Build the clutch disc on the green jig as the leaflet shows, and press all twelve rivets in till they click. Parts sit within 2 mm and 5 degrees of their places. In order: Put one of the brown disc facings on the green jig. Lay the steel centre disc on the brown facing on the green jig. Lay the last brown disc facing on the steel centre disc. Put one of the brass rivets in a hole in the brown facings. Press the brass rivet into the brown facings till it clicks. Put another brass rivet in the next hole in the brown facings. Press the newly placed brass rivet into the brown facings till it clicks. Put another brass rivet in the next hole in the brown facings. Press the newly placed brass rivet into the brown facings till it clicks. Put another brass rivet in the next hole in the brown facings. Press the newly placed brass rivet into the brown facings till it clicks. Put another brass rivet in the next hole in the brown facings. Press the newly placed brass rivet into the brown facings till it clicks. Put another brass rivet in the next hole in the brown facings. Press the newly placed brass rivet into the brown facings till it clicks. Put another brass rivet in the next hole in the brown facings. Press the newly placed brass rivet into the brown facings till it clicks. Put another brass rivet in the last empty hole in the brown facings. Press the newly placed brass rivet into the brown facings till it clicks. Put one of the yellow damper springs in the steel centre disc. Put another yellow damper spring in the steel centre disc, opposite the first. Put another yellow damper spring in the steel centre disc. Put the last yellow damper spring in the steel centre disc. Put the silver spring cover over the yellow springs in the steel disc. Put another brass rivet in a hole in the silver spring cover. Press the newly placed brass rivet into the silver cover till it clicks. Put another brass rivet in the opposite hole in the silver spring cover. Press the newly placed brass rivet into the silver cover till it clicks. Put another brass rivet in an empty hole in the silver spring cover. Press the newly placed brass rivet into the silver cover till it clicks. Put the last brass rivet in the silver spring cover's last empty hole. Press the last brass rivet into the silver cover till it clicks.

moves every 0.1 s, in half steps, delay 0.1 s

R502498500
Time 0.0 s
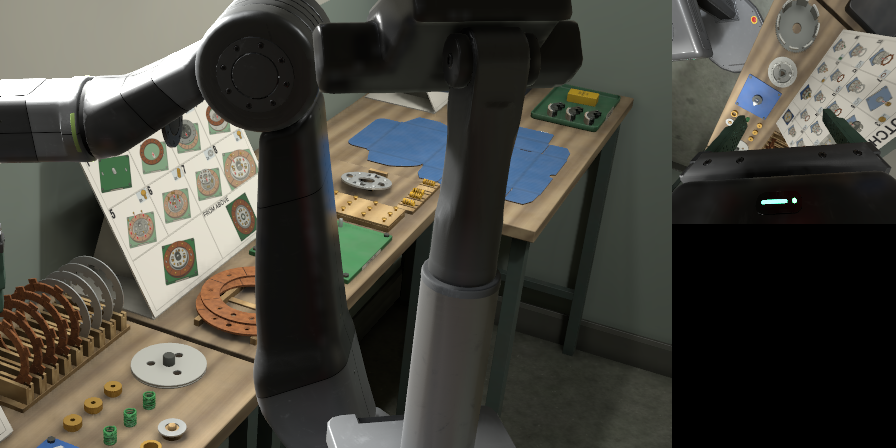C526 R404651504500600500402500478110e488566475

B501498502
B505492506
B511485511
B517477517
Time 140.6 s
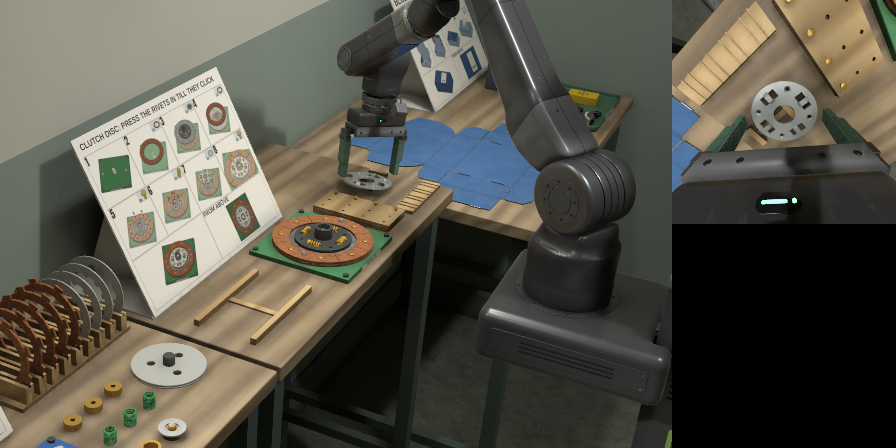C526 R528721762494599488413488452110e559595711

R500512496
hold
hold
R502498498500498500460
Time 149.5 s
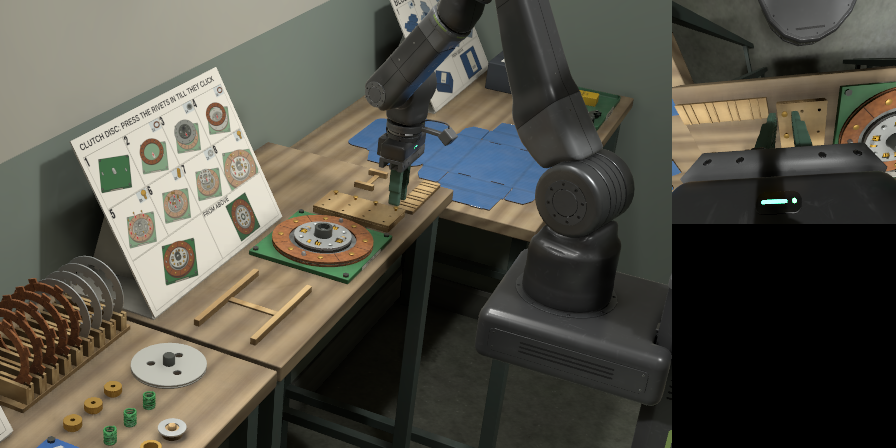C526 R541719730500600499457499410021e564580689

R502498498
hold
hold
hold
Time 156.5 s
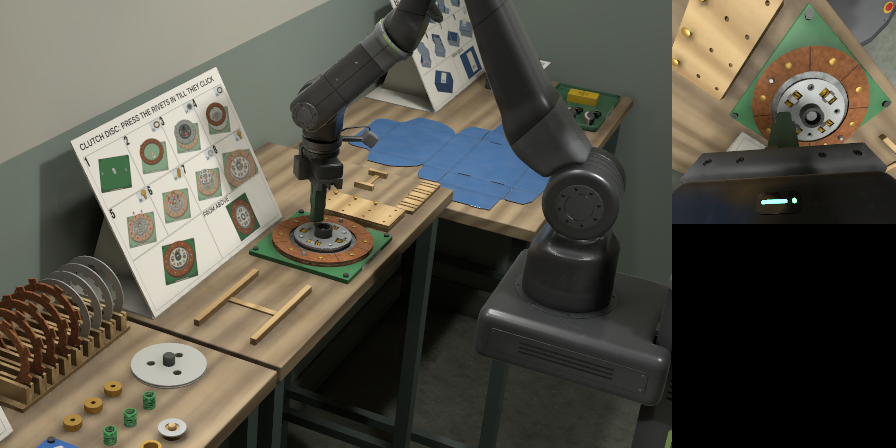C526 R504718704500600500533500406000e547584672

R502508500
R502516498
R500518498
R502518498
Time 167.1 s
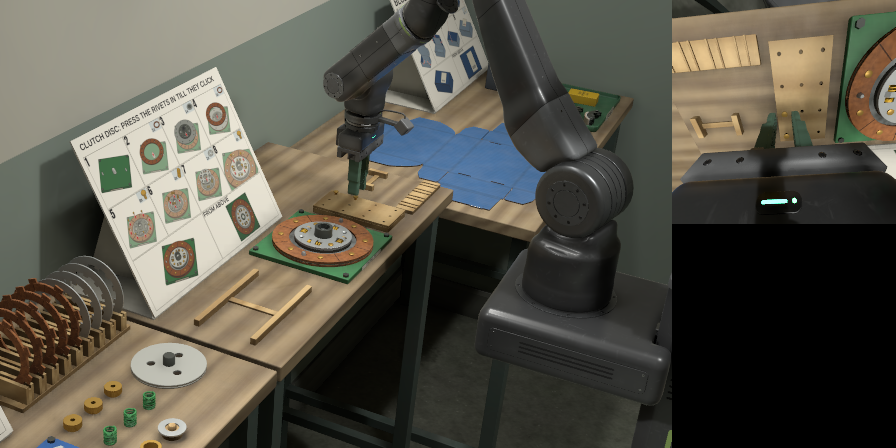C526 R523719739500600499457499410021e555586693

hold
hold
hold
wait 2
R500498496
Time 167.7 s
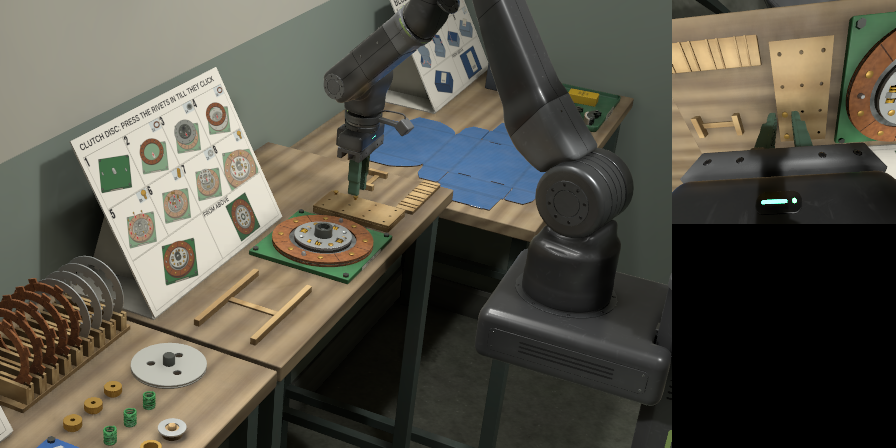C526 R523719739500600500457500410021e555586693

hold
hold
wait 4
R502506500
R502514500
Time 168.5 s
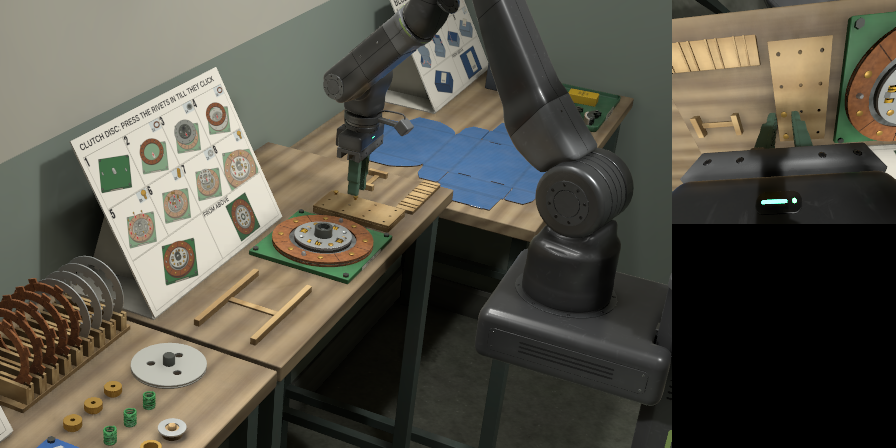C526 R522719739500600500457500410021e555586692

R500516498
R500512498
R502508498
hold
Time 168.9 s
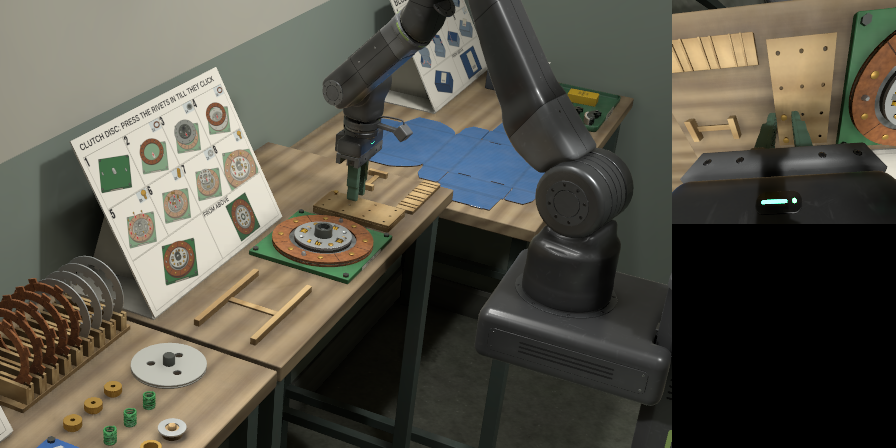C526 R522722739500600500457500410021e553588694

hold
R502498498500500500479
hold
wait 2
R500498500
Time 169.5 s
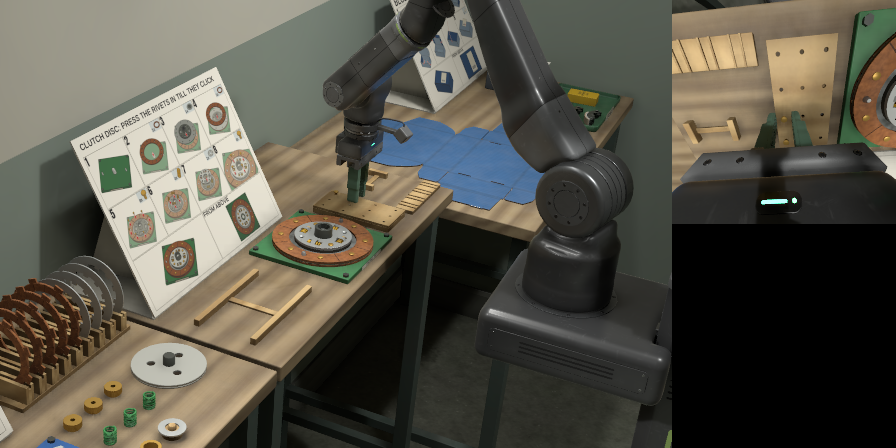C526 R523722739500600500457500410021e553588694

hold
hold
R500490498
R500482498
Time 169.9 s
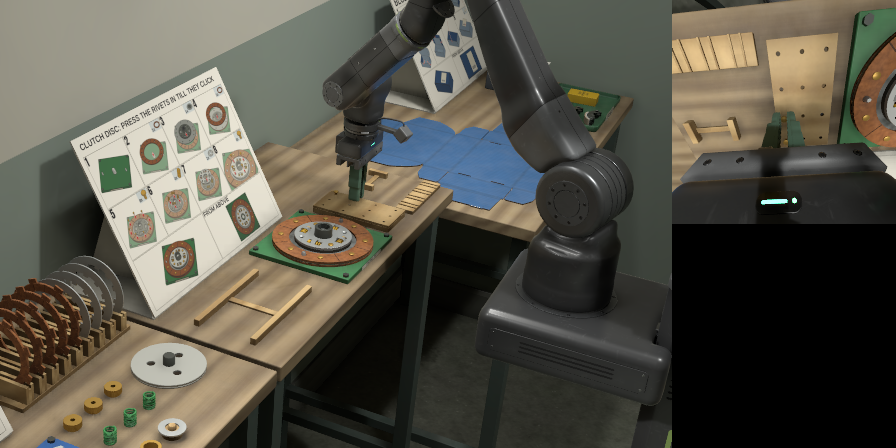C526 R522722739500600500457500410009e553588694

R500468496
R497460488500504500500
R485460465500516500500
R473470442500528500500
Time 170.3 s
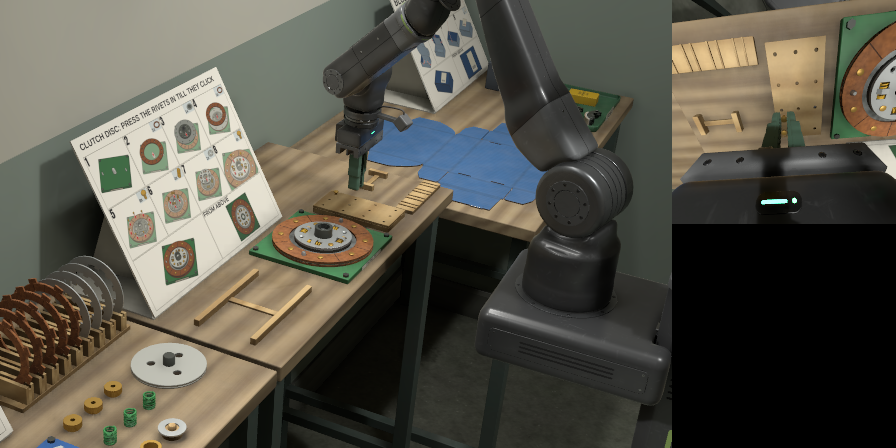C526 R522715737500600500454500411009e556585691

R464482429500532500500
R464494427500534500500
R464498427500534500500
R464498427498534500500
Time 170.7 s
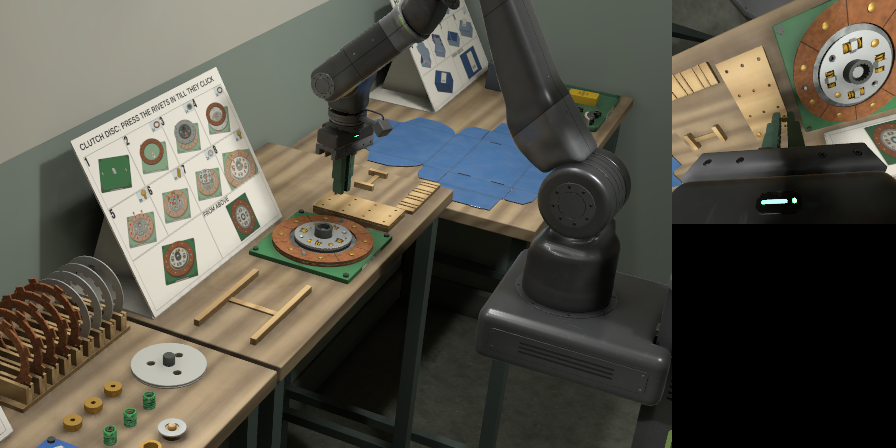C526 R514712722500600501434501425009e555582681

R464498427498534502500
R464500427500534502500
R464498427500534500500
R464500427498534500500
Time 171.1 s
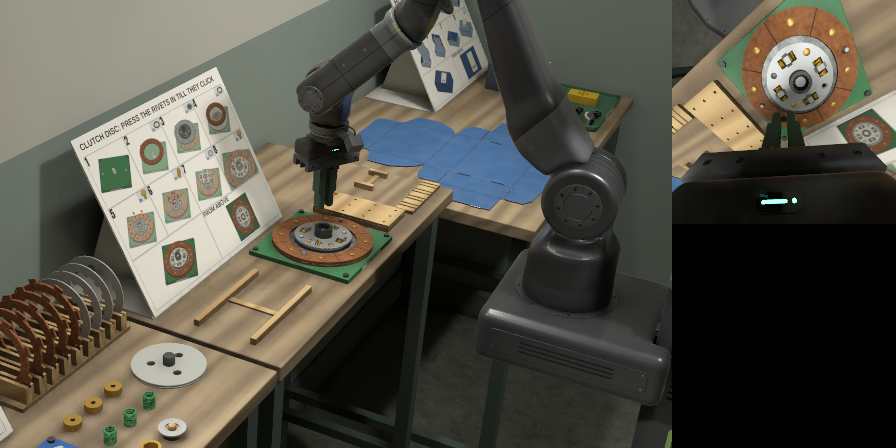C526 R505712706500600501417501445009e552581672

R466504430498532500500
R469510440500528502500
R481518463500518502500
R495522486
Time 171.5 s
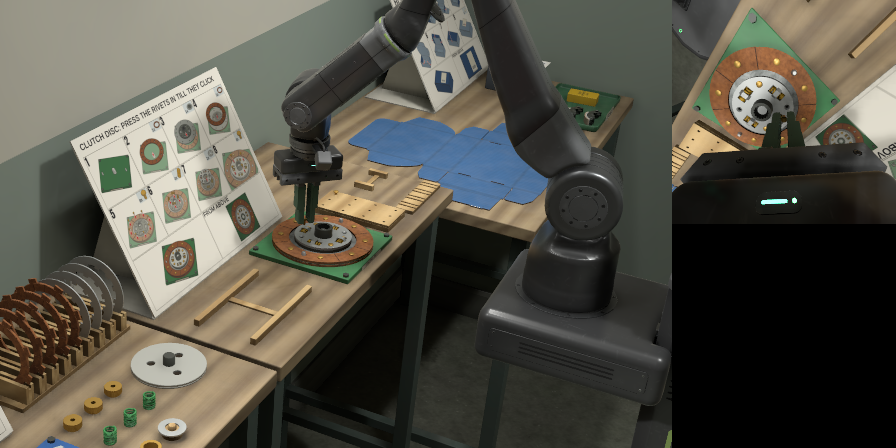C526 R498714692500600501406500465009e548582665

R502514498
hold
R504500500500500500500
R502500500
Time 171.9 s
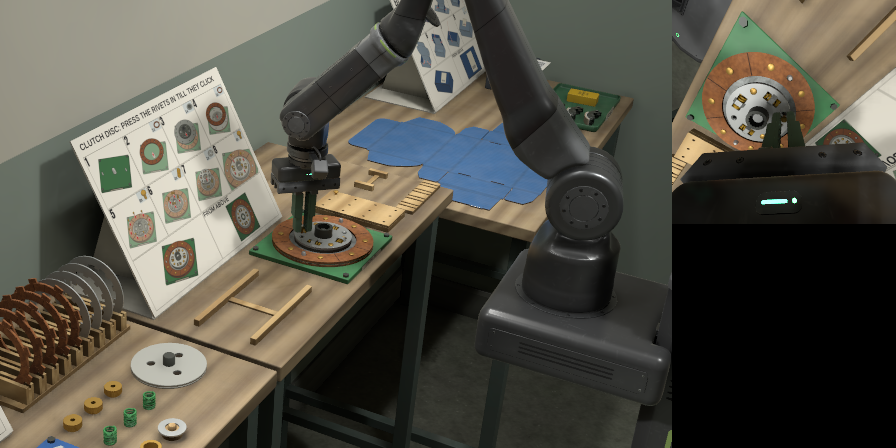C526 R498717691500600500406500466009e546583664

hold
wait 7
R502504500
R502512500
R502514500
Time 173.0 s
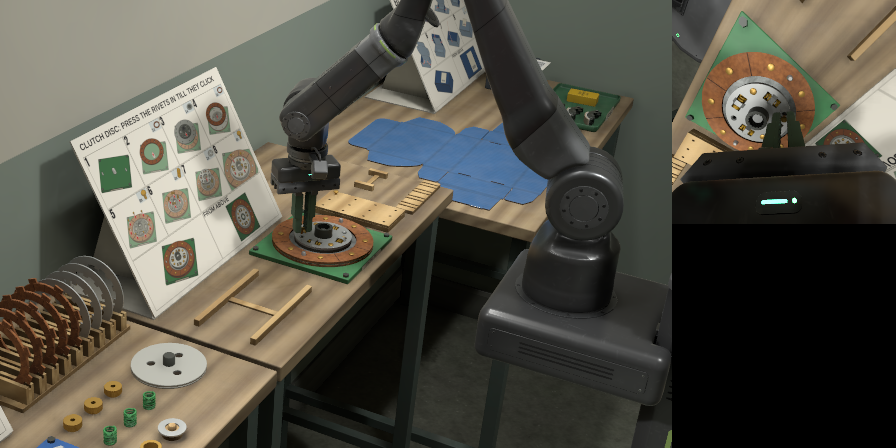C526 R498717691500600500406500466009e545584664

R502512500500500500510
R502506498500500500507
hold
R502500500
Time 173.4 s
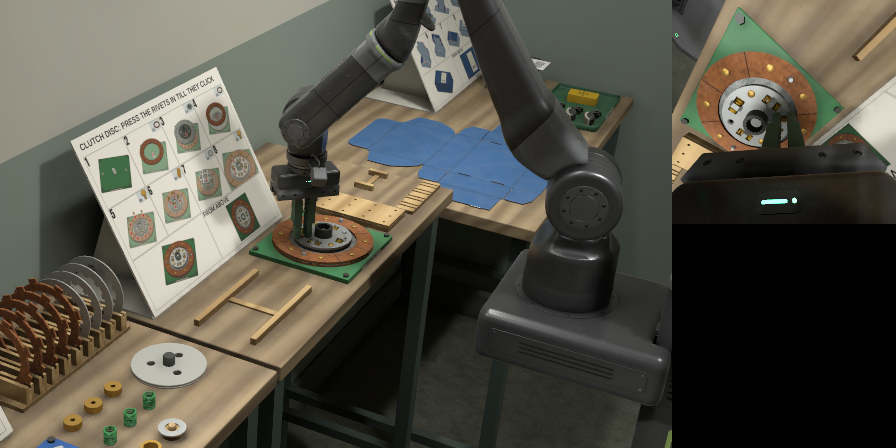C526 R498720691500600500406500466014e543585665

R502498502
R502490502
R502484500
R502488500
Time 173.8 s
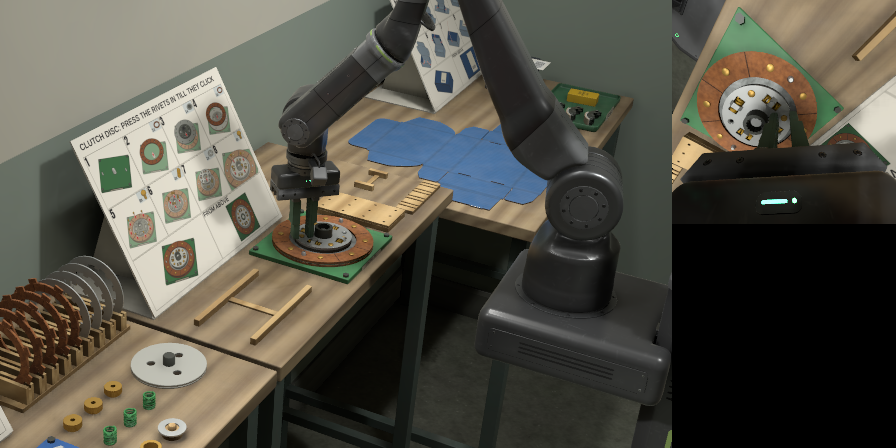C526 R498719691500600500406500466016e544585665

hold
hold
R502500500500500500485
R502498500
hold
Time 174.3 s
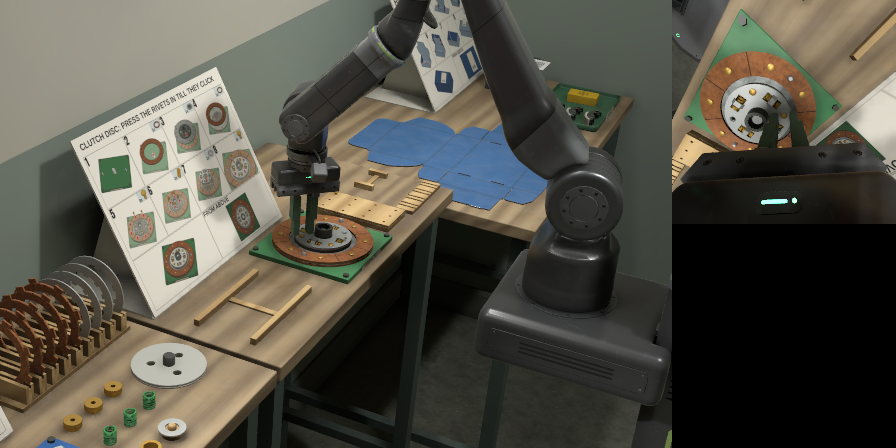C526 R498718691500600500406500466016e545584664

hold
hold
hold
R502500500
R502508500
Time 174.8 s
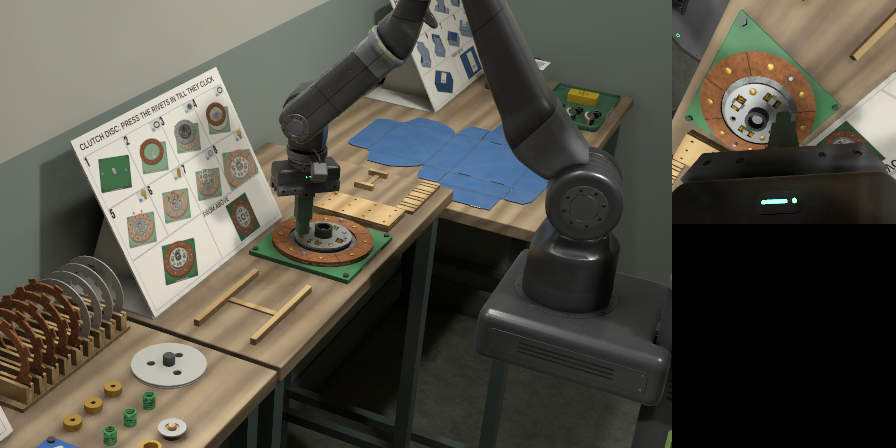C526 R498718691500600500406500466000e545584664

R502516500
R502518500
R502518500
R502520500
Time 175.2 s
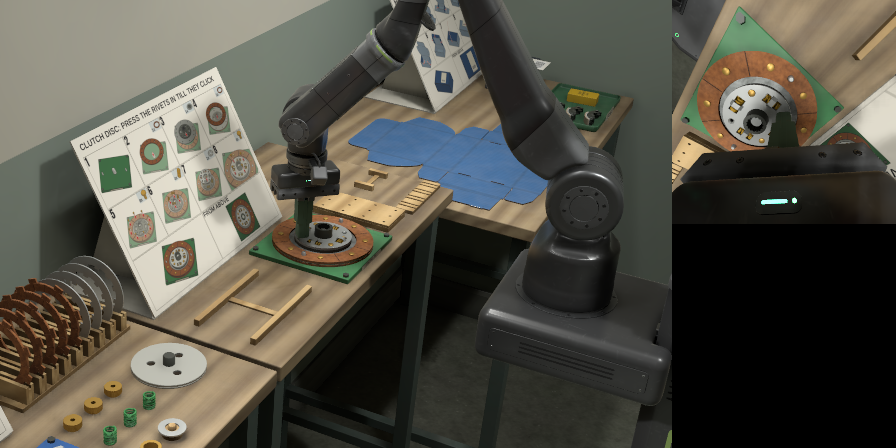C526 R498720692500600500406500466000e543585665

hold
hold
R502504500
R502484502
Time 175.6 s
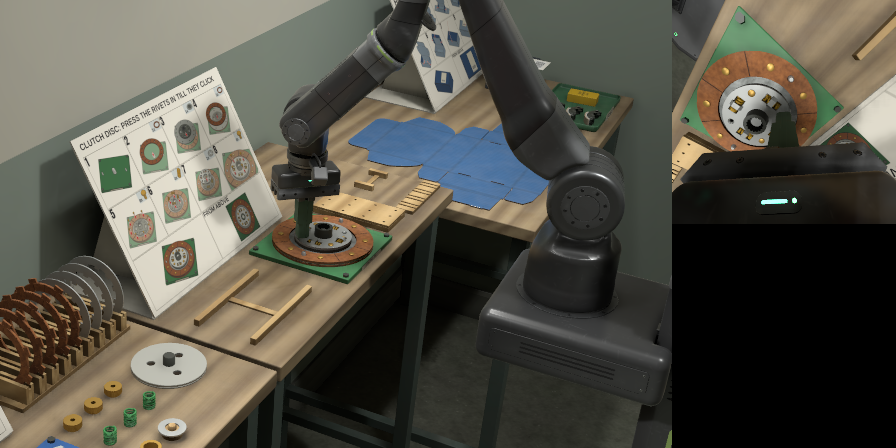C526 R498720691500600500406500466000e543585665

R507458515
R513442535500500502521
R523462566
R529492594
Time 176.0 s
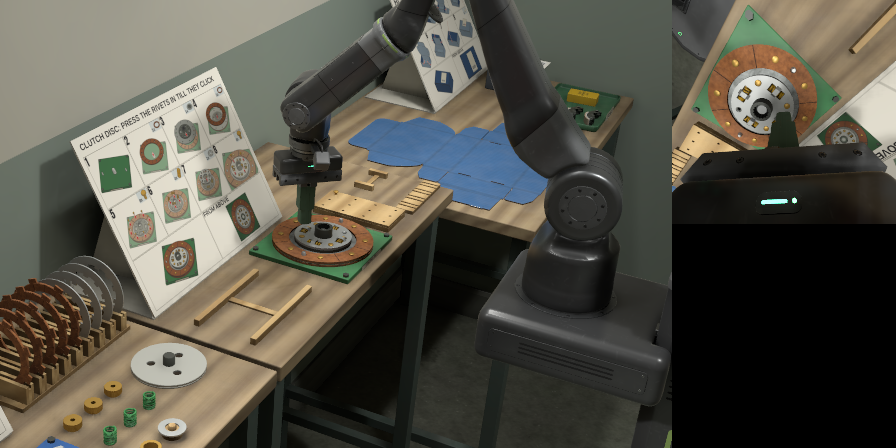C526 R499712695500600500406500466000e549581666

R533506608
R533508608
R534506606
R534506606
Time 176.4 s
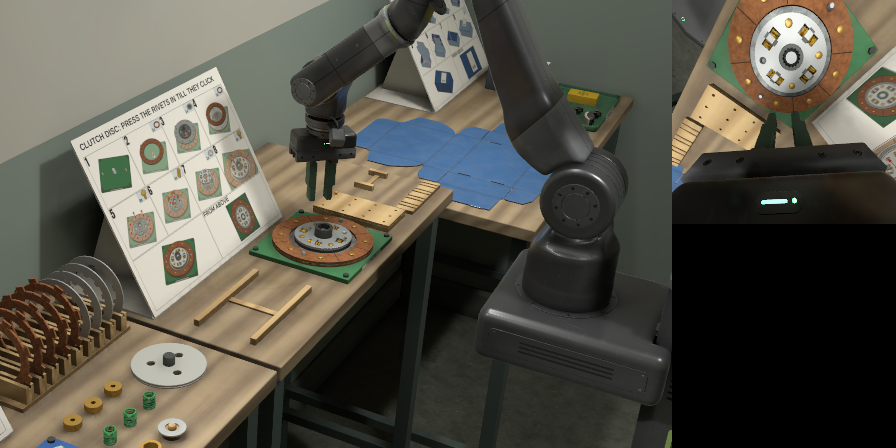C526 R505712718500600499406500466021e551583678

R532510602
R529514592
R519522561
R510528527
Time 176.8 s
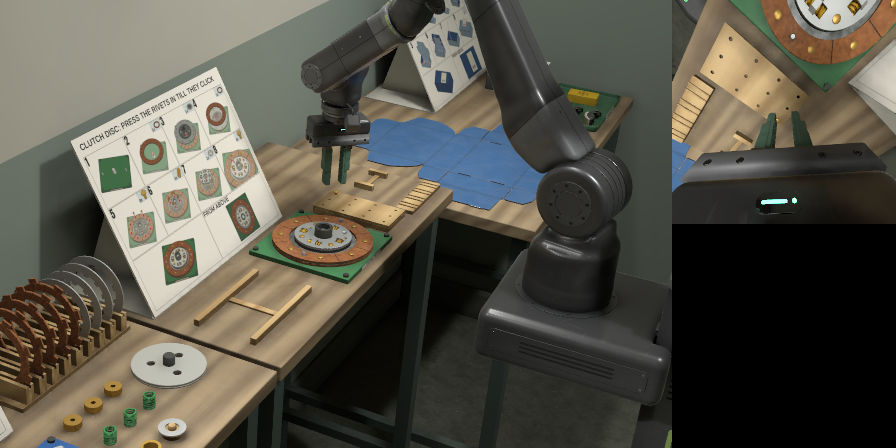C526 R512715740500600499406499466021e552588691

R502518506
hold
hold
hold
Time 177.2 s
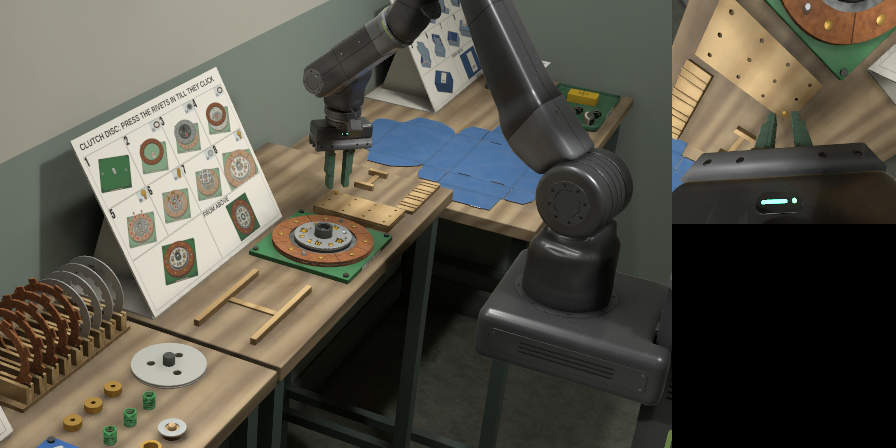C526 R513719744500600500406500466021e550590695

hold
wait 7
R500506498
R500512498
R502516498
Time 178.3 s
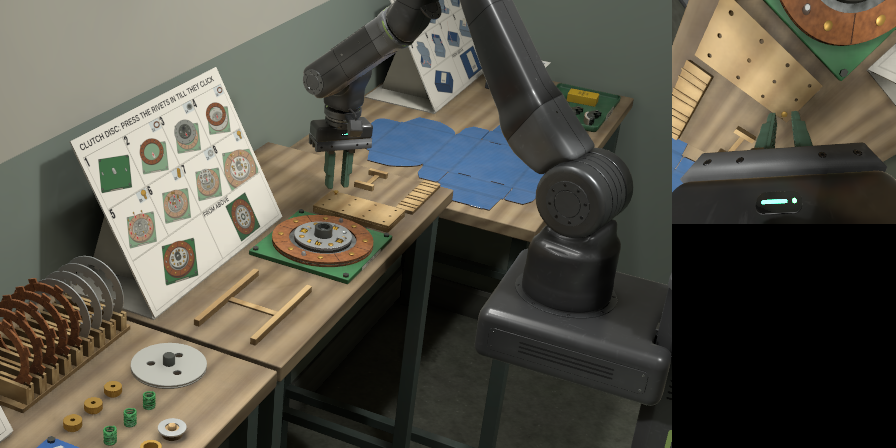C526 R513719744500600500406500466021e550591695

R502514498
hold
hold
R502498498500500500479
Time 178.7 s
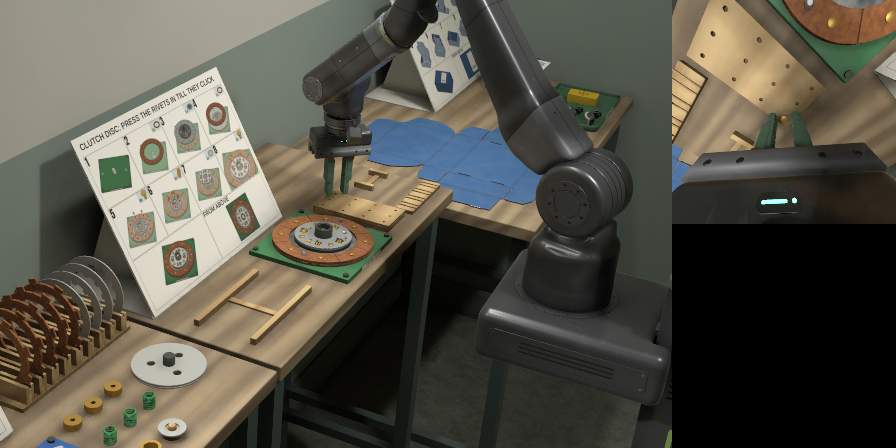C526 R513722743500600500406500466021e549592696

hold
hold
hold
hold
R500500498
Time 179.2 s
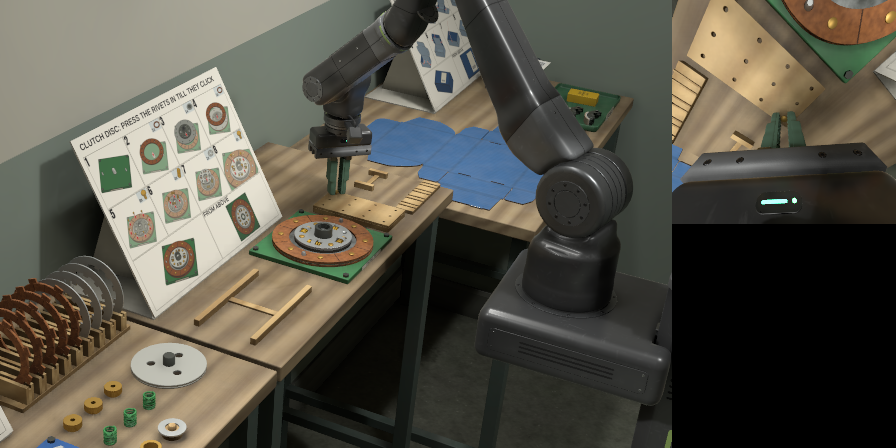C526 R513722743500600500406500466009e549592696

R500498498
R500492498
R500482498
R502466494
R503454482
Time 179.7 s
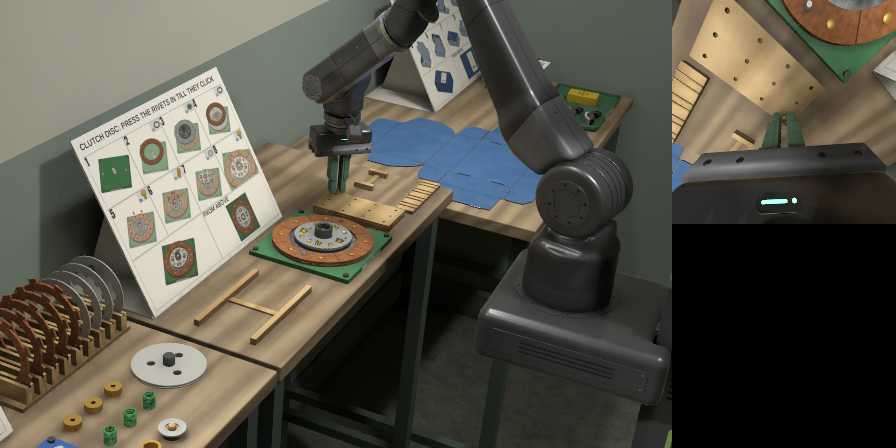C526 R513721743500600500406500466008e549591695

R504458450
R508472419
R508486401
R510494397
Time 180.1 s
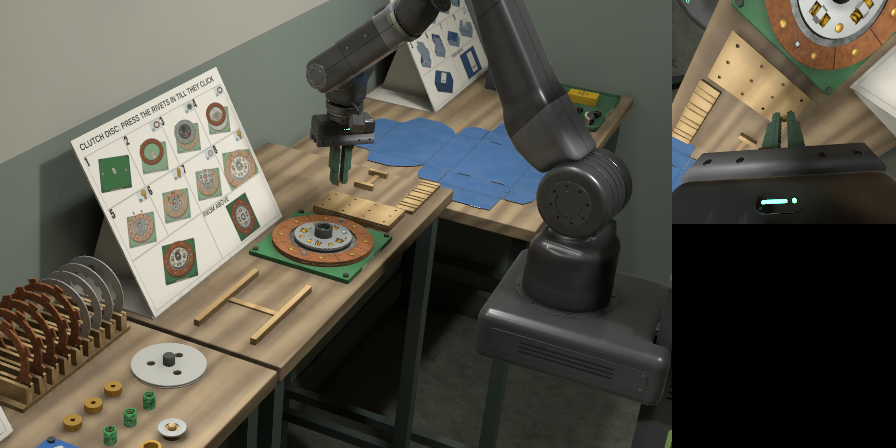C526 R514713733500600500406500466008e554584687

R510498395
R510500395
R508502401
R509508413
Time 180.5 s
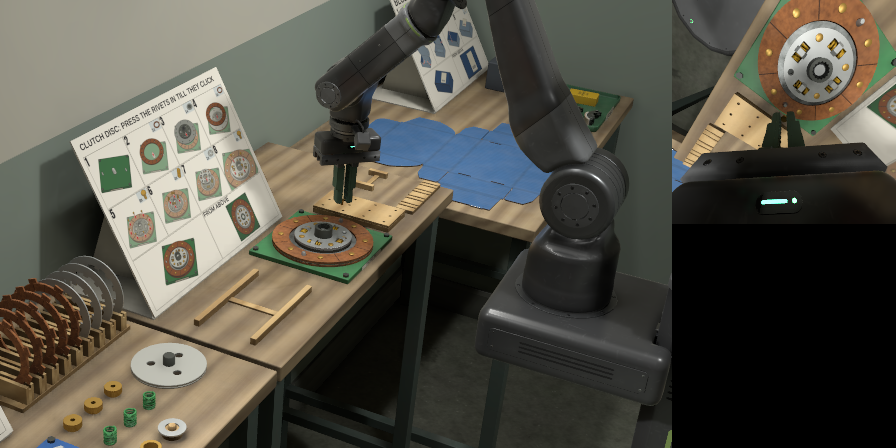C526 R515712710500600501406500466008e556579674

R508518445
R502524480
R502518496
R502506500
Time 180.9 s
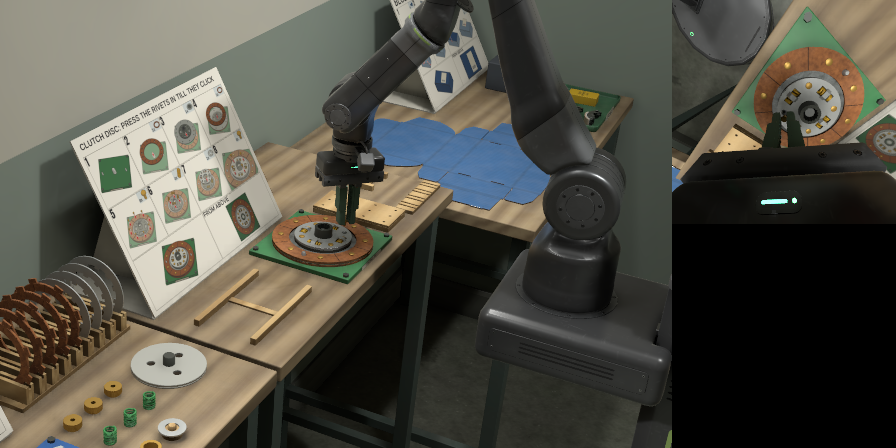C526 R516716698500600500406500466008e555578668

hold
hold
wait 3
R502500502
hold
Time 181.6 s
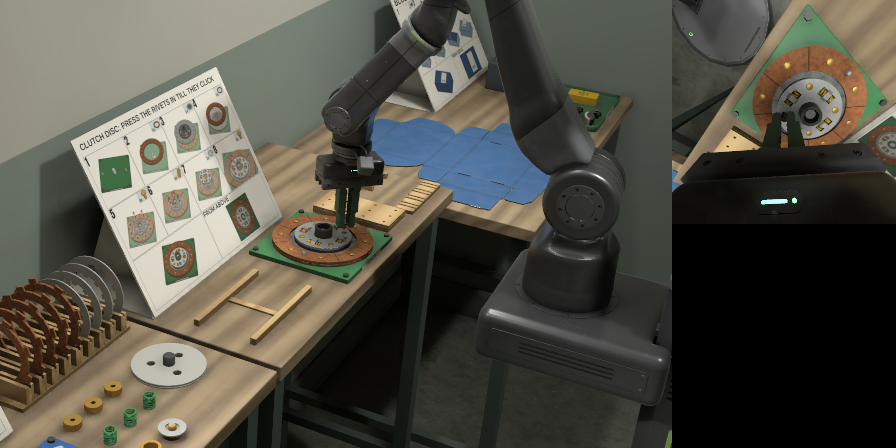C526 R516717698500600500406500466008e554579668

hold
R502498498
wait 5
R502506500
R504512500
R504514500
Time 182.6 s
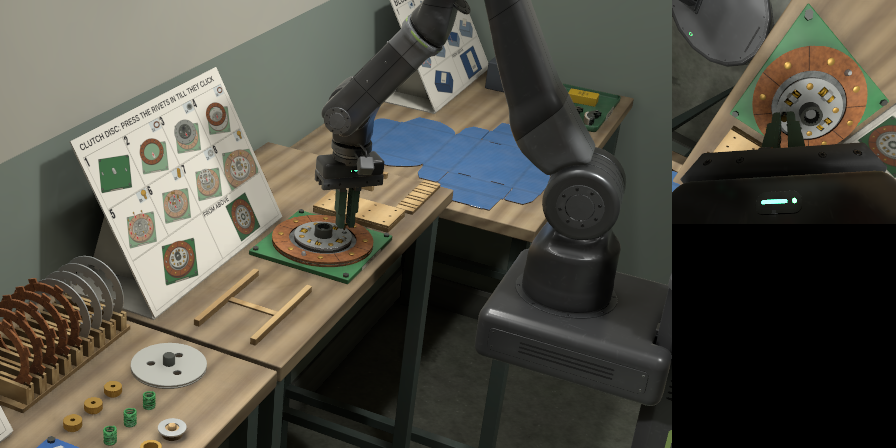C526 R517717698500600500406500466009e554579669

R502512498500500500510
R502508498500500500507
hold
hold
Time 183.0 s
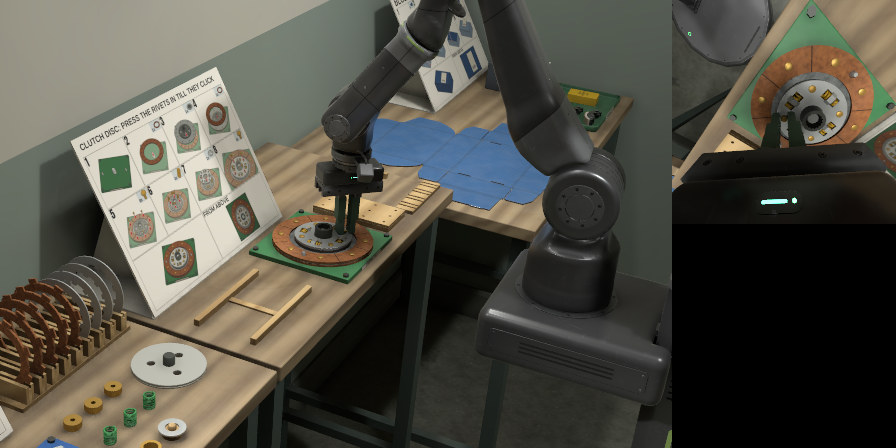C526 R517720698500600500406500466019e552580669

R500498500
R500490500
R500484500
R502488500
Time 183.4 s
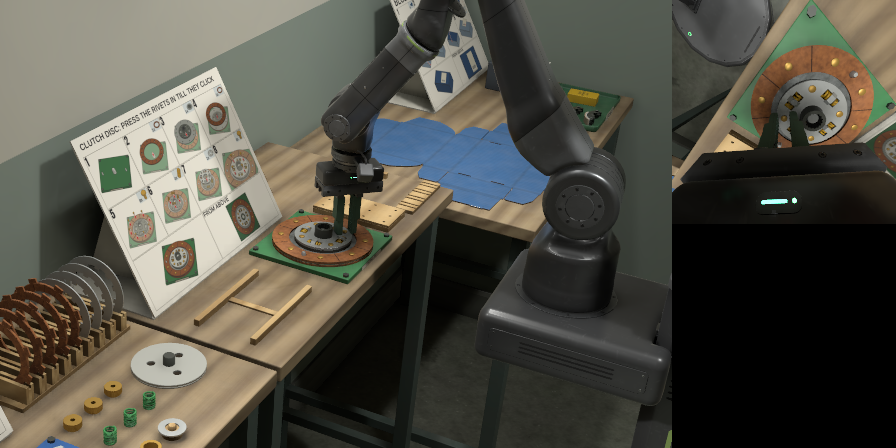C526 R517719698500600500406500466016e552580669

hold
hold
R502498500500500500485
hold
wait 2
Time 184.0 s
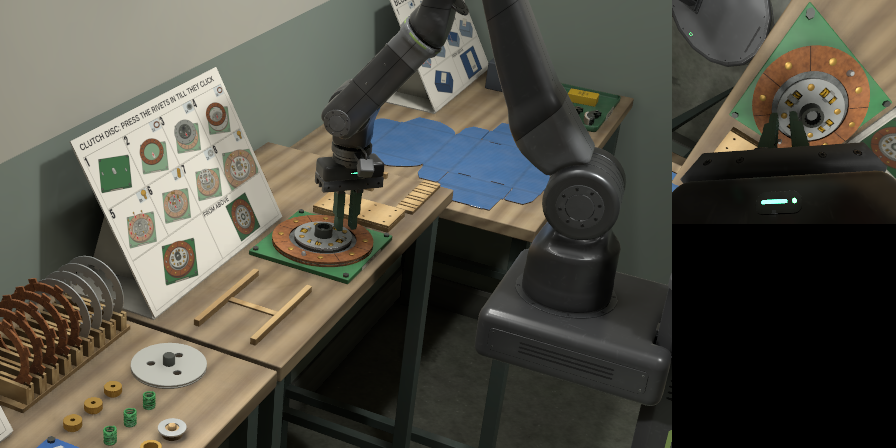C526 R517718698500600500406500466016e553579669

hold
hold
R502504500
R502512500
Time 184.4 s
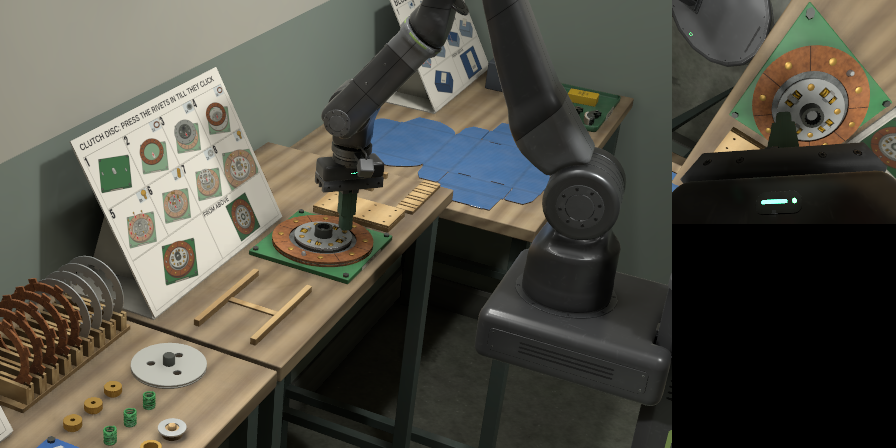C526 R517718698500600500406500466000e553579669

R502518500
R502518500
R502520498
hold
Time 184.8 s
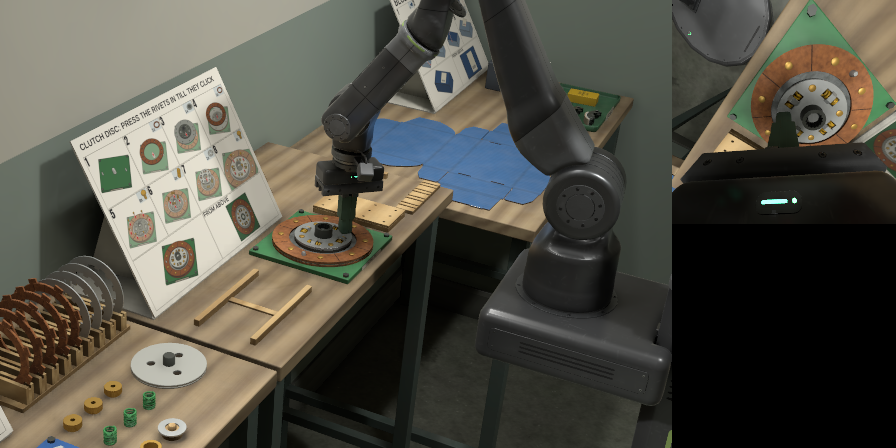C526 R517720698500600500406500466000e552580669

hold
hold
hold
R502502500
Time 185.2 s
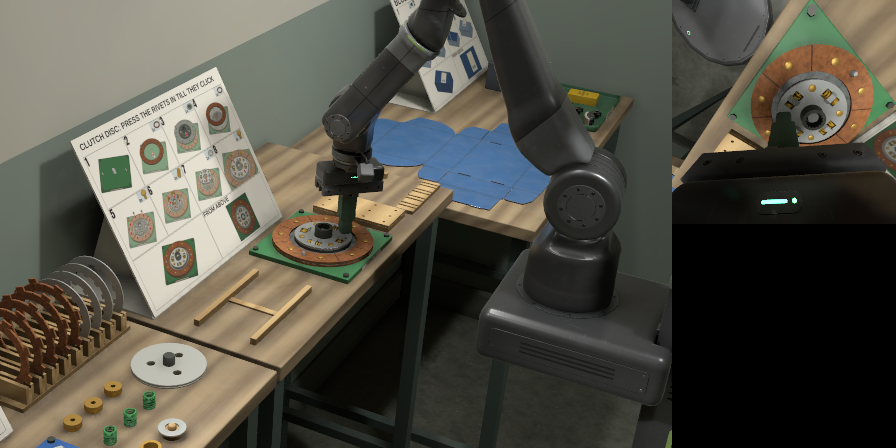C526 R517720698500600500406500466000e552580669

R502482500
R502446498
R504414498500500500540
R517404493500500500540
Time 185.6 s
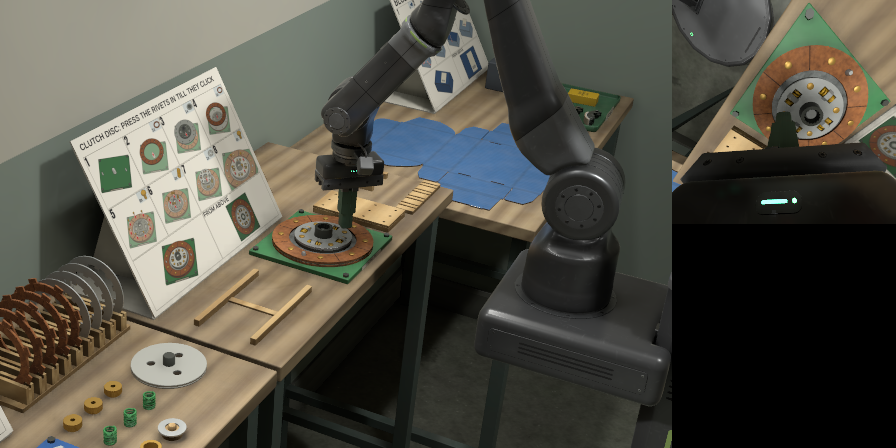C526 R517715698500600500406500466000e556578668

R531408486500500500540
R533434483500500500540
R527462488500500500540
R513484493500500500540
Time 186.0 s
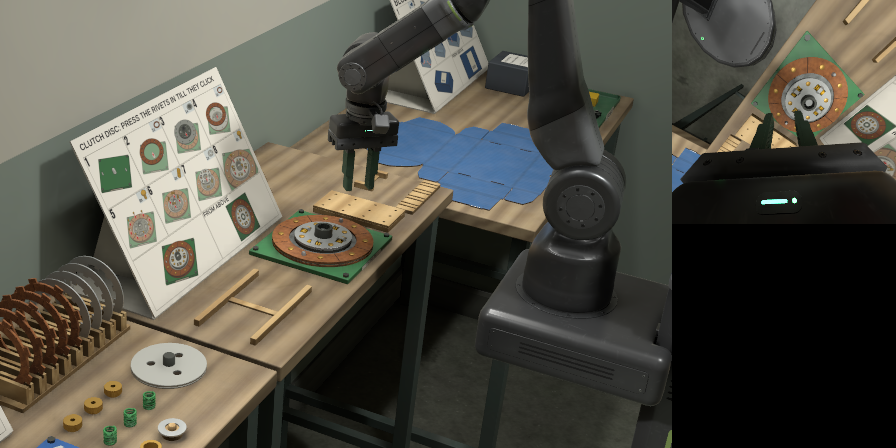C526 R522696696500600500406500466040e574569662

R506496498500500500540
R502500500500500498531
hold
hold
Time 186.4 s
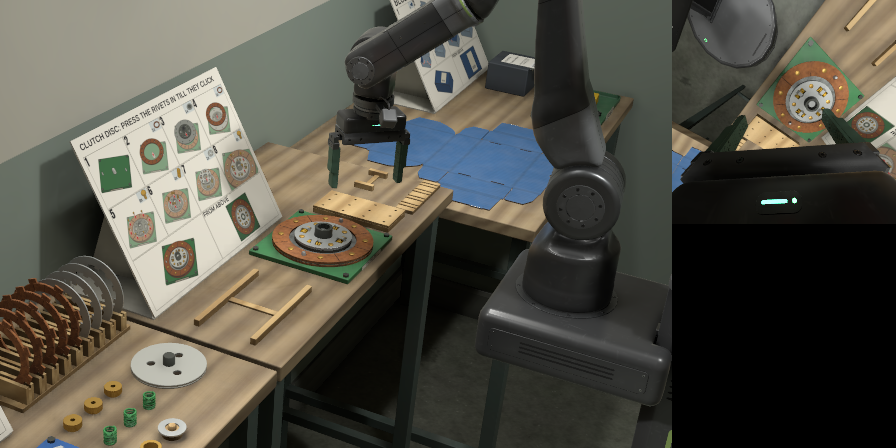C526 R524694695500600500406500466110e577568661

hold
hold
hold
hold
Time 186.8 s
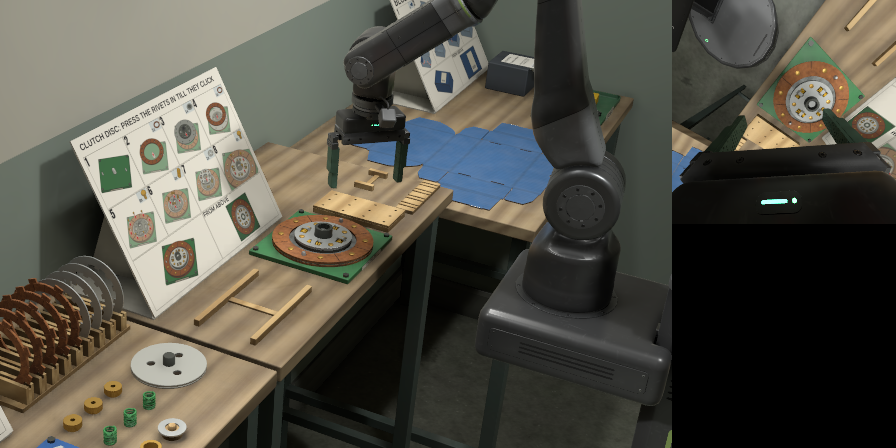C526 R524694695500600500406500466110e577568661

hold
hold
hold
hold
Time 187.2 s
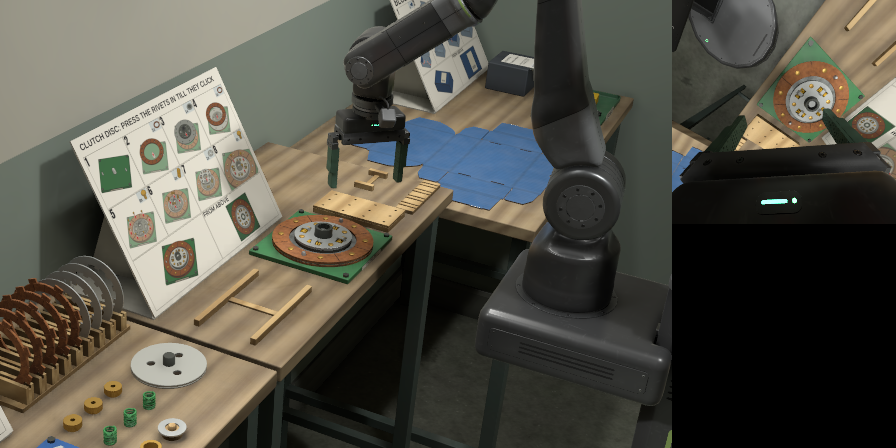C526 R523694695500600500406500466110e577568661

done
